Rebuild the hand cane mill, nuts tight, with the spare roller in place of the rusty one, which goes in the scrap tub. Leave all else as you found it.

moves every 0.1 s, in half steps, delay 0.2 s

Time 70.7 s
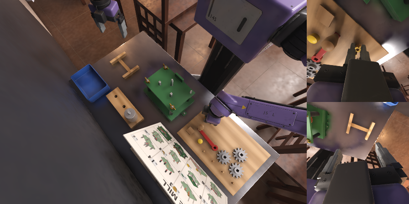C569 R449622374500600500406500534094e475570454 L553681293500600500534500594017e621588262

hold
hold
L500500500500500500520
hold
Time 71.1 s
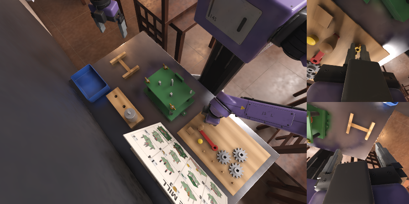C569 R449622374500600500406500534094e475570454 L553682293500600500535500594017e621588262

hold
hold
L500496500
L500482500500498500500
L500462500500496500500
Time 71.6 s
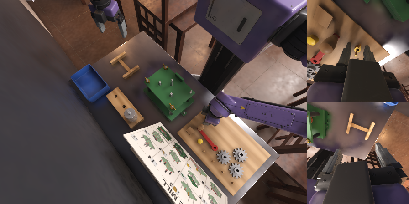C569 R449622374500600500406500534094e475570454 L553682293500600500535500594037e621588262

L500432500500494500500
L500404500500492500500
L496382504500492500500
L489372508500492500500e521462513
